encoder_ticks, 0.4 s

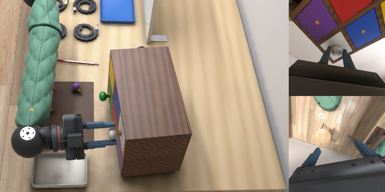R joints 107 27 -85 122 -71 93 -84, 541 48 400, 0 0 -100, 0 100 0, 110. L joints 62 40 -73 80 -20 -100 49, 986 468 166, 47 88 0, -60 32 73, 36. Torso joints 677. Camera 1497 42 1222, -42 43 -80, 61 79 10
3267,2353,1084,3435,1244,3104,1094,110,2759,2499,1216,2956,1824,914,2601,36,677

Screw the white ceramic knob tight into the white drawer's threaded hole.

3267,2353,1083,3435,1244,3103,1094,110,2782,2503,1174,2955,1848,906,2462,25,678
